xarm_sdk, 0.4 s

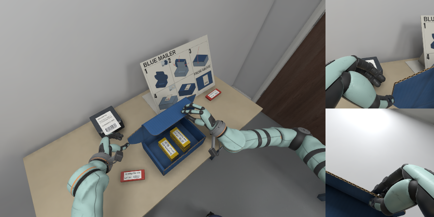R 603 -101 227, 86 44 -24, 30 -7 95, 2, tips 12 31 104, 18 45 106, 2 47 105. L 669 132 175, 6 -72 -70, -100 -9 0, 27, tips 13 -21 104, 18 -60 105, 4 -60 105. Base. Camera 389 161 695, 48 -36 -80, -61 -80 -1
right.set_servo_cartesian([603.1, -100.7, 227.3, 104.2, -11.0, 114.2])
right.set_gripper_position(21)
right.move_thumb(12.4, 31.3, 103.8)
right.move_index(17.9, 44.7, 106.1)
right.move_middle(2.2, 46.9, 104.6)
left.set_servo_cartesian([668.7, 131.8, 174.7, -180.0, -45.9, -85.0])
left.set_gripper_position(285)
left.move_thumb(12.8, -20.6, 104.2)
left.move_index(17.8, -60.5, 104.9)
left.move_middle(3.6, -60.0, 104.9)
base.move(0.0, 0.0, 0.0)

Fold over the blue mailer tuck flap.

right.set_servo_cartesian([608.8, -100.8, 184.6, 102.9, -10.5, 114.5])
right.set_gripper_position(299)
right.move_thumb(13.5, 15.6, 104.1)
right.move_index(18.1, 62.8, 105.2)
right.move_middle(2.8, 60.2, 104.6)
left.set_servo_cartesian([669.4, 131.8, 174.1, -180.1, -45.9, -84.9])
left.set_gripper_position(133)
left.move_thumb(13.3, -33.3, 101.2)
left.move_index(17.8, -53.2, 103.4)
left.move_middle(3.6, -56.0, 103.5)
base.move(-0.1, -0.2, 0.0)
